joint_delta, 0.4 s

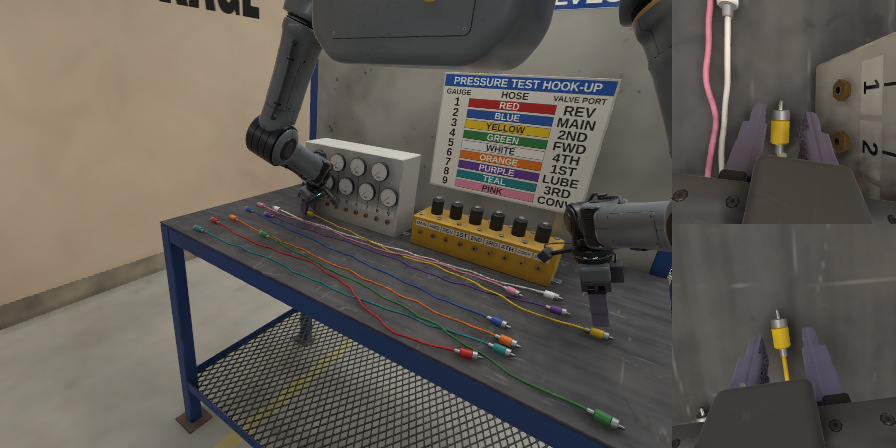R joints -16 29 -25 104 2 -84 112, 303 -312 55, 6 -34 -94, -99 -16 0, 33. L joints -14 17 16 78 11 -47 71, 353 598 33, 27 51 -82, 96 -9 26, 32. Torso joints 721. Base. Camera -564 -329 492, 70 61 -37, 67 -74 5

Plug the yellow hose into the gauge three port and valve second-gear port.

R512486505458506520501500 L511499496470501522500500 B500500500
